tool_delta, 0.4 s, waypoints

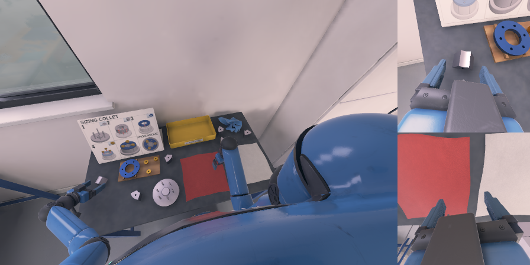R 140 794 342, 0 100 0, 92 0 38, 94. L -587 837 233, 12 71 69, 99 0 -17, 82. Base. Camera 876, 0 81 58, 100 0 0

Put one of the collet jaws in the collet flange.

L500500531 B500500500
